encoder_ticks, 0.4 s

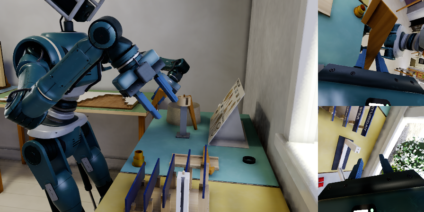R joints 59 53 -16 83 -109 96 -129, 568 -418 375, 55 27 -79, 49 66 57, 48. L joints 59 66 -64 107 -57 90 -35, 335 217 218, -43 -56 -71, -82 -9 57, 27. Torso joints 434. Base. Camera 757 -1037 553, -30 92 -27, 95 31 1
2718,2656,1870,2987,809,3138,584,48,2725,2799,1316,3270,1397,3073,1648,27,434,0,0,2048

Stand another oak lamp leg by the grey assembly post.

2718,2656,1869,2987,808,3138,584,48,2549,2997,1351,3156,1663,2993,1242,0,434,0,0,2048
